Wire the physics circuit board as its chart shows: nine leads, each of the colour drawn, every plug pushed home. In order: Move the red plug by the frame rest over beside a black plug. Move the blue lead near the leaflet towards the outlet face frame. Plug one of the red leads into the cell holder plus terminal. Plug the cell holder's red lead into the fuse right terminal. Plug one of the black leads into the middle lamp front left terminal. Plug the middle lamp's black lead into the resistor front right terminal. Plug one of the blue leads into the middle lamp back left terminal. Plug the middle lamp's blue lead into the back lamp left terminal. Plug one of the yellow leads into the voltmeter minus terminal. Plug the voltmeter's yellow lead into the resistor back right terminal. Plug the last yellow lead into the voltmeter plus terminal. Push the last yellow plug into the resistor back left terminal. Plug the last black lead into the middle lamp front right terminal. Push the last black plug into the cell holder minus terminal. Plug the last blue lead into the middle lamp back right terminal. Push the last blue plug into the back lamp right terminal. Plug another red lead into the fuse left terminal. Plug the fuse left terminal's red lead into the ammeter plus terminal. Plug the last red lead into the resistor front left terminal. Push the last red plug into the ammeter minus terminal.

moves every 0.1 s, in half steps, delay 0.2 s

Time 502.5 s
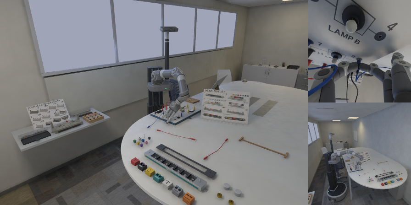C520 R526687664445581521472505404002t500484659i530602674m500509660r470594676e557600743

Ri500506497m500477485r500502499
R500500500498500498500t500509494i500514491m500488492r500513493
R498496502493494483500t500499498i500519486m500503498r500521488e506456519
R498490502489488469500t500495500i500514490m500509500r500523486
R496484504483486462500t500494500i500509493m500511500r500520486
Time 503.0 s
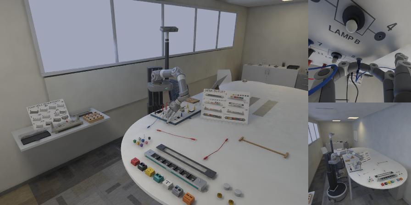C520 R526687664445581520472505404002t500484659i530606671m500509661r470597675e557599743

R494480501483486460500t500494500i500507494m500509501
R494484501483486460500t500497499m500504500
R492490501483486460500t500499499m500501500
R490496505483486460500m500499500
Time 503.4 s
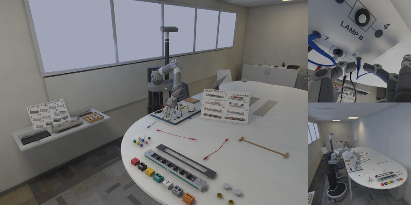C520 R526684664471596505485500401017t500479659i530622659m500520660r470623658e553579749

R488498505485486463500t500506500m500496500
R492498501490492477500m500495500
Rt500505500m500495500
Rt500504500m500495500
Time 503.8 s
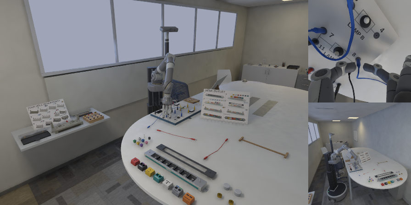C520 R524683664498600492494492401014t500480658i530625657m500518660r470624657e538563753

R500500500t500498500m500495500
Rm500495500
Rm500495500
Rt500500499m500498500
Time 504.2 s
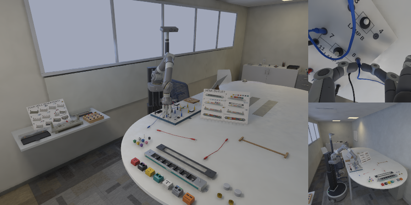C520 R525683664499600491494491401006t500483658i530625657m500512660r470624657e536561753

Rt500505498i500499501m500495497r500498501
Rt500509496i500495504m500490493r500495504
Rt500511495i500491508m500486491r500493506
R500502500t500511495r500492506
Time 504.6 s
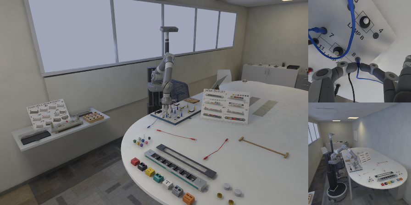C520 R524683664499600491494491401004t500482658i530624657m500509660r470623658e536561753

R502504498i500492506r500492506
R500506498i500492506r500492506
R500510498i500492506r500492505
R500514498i500492505r500492505
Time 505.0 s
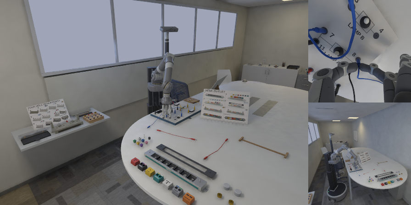C520 R524683664499600491494491401003t500483658i530614666m500509660r470614665e536561753

R500518498i500495503r500492505
R500520498i500498501r500492505
R498522498i500496502m500487494r500492505
R498524496
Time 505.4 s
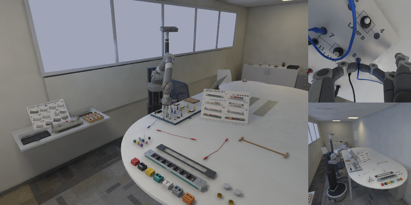C520 R525685665499600491494491401002t500483658i530606671m500508657r470605671e536562752

R498524496
Ri500496502
R498518498
Ri500496502
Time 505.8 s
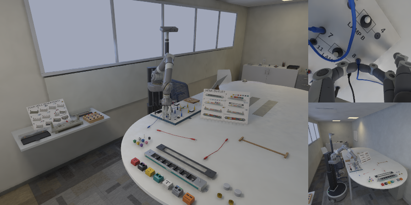C520 R524686665499600491494491401002t500483658i530602673m500508657r470598675e536563752

hold
R498516498r500500499
R498510498t500508496i500505497m500493497r500507496
R500504498t500503499i500516490m500502501r500519488
R502500496t500495501i500522486m500512503r500521486
R506496497t500494501i500521485m500514503r500519486
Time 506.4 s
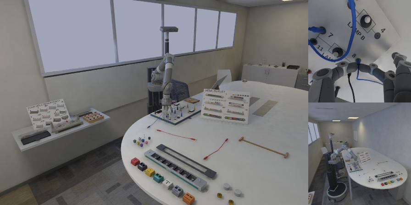C520 R524686665499600492494492401002t500483658i530599675m500508657r470599675e536563752

R516488495t500493501m500515504r500512490
R522480496t500496500m500506502
R520466496t500499499m500501500
R516456495
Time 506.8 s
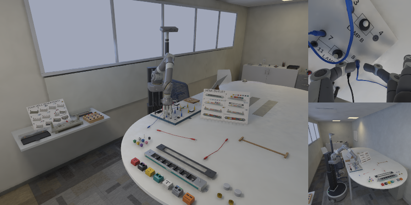C520 R527684664499600491494491401021t500478658i530623659m500521660r470622658e537562752

R508450497i500501499
R500446498m500499500
R489428493500506500500
R475418486498514502500
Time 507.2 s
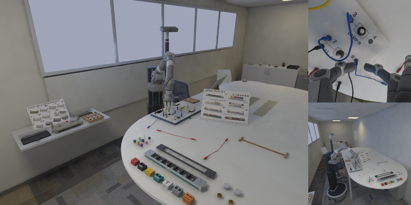C520 R530674663499600491494491401021t500477657i530624657m500521660r470624657e538559756

R462438479492528503500
R456468474488542505500
R458486472484548505500
R460492474482548502500e528508504
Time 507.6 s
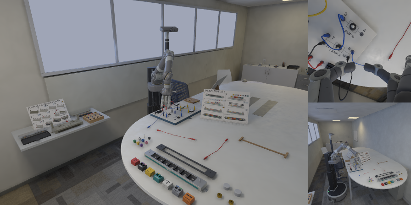C520 R523659659496599486478486404020t500477657i530625657m500521660r470624657e536554759

R462496479480548502500e530510505
R464498481480550502500e528512504
R464500481478550500500e530512505
R466500479476548498500e530514505
